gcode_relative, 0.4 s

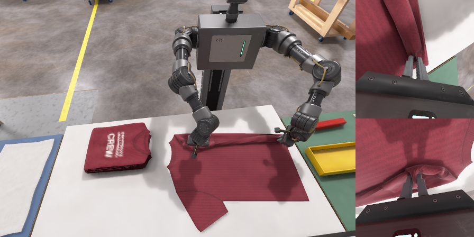R 578 -185 42, -31 0 -95, -8 -100 3, 14. L 528 304 32, -37 -1 -93, -81 48 32, 10. Base. Camera 1098 -256 956, -61 -4 -79, -2 100 -3

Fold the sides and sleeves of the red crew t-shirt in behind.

T1 G91 G1 X4.3 Y-0.3 Z-0.2 A0.0 B0.0 C0.0 S33.4
T2 G91 G1 X9.5 Y0.2 Z0.2 A0.0 B0.0 C0.0 S28.0
